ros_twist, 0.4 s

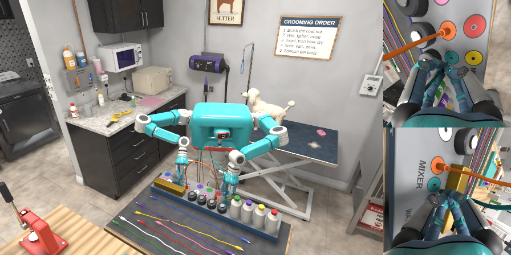R 464 -235 1008, 70 -2 -72, 48 -72 49, 0, tips 0 -2 125, 7 0 125, 0 5 126, -6 0 128. L 575 36 1009, 33 -20 -92, -93 -24 -28, 3, tips 0 1 122, 14 0 122, 0 -15 122, -7 0 123. Base. Camera 1487 -53 1923, -87 -9 -48, -10 99 -1

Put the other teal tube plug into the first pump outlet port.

right_twist: {linear: {x: 0.000, y: 0.000, z: 0.000}, angular: {x: 0.00, y: 0.00, z: 0.00}}
right_gripper: {position: 0.029}
right_thumb: {thumb_x: 0.000, thumb_y: -0.136, thumb_z: 0.058}
right_index: {index_x: 0.150, index_y: 0.000, index_z: 0.087}
right_middle: {middle_x: 0.000, middle_y: 0.157, middle_z: 0.090}
right_ring: {ring_x: -0.173, ring_y: 0.000, ring_z: 0.093}
left_twist: {linear: {x: -0.002, y: -0.001, z: 0.068}, angular: {x: 0.22, y: -0.13, z: 0.00}}
left_gripper: {position: 0.000}
left_thumb: {thumb_x: 0.000, thumb_y: 0.000, thumb_z: 0.000}
left_index: {index_x: 0.000, index_y: 0.000, index_z: 0.000}
left_middle: {middle_x: 0.000, middle_y: 0.000, middle_z: 0.002}
left_ring: {ring_x: 0.000, ring_y: 0.000, ring_z: 0.000}
cmd_vel: {linear: {x: 0.000, y: 0.000}, angular: {z: 0.000}}
